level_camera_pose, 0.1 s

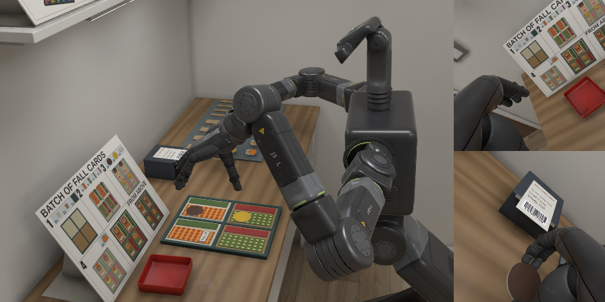R -56 845 1576, -1 100 0, -96 -1 27, 48, tips 15 12 124, 24 74 125, 6 75 125, -10 43 56, -22 42 51. L -51 558 915, 0 100 0, 96 0 -26, 96, tips 15 12 123, 21 -106 124, 4 -106 125, -13 -107 122, -28 -104 102. Base. Camera 1725, -1 47 88, 100 3 0
R486711644499600500404499527048t500500500i500500500m500500500r500500500l500500500 L487640479500600500596500474096t500500500i500500500m500500500r500500500l500500500 B500500500

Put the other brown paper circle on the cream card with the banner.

R482711629499600500404499526033t501513499i499494499m500495498l501499501
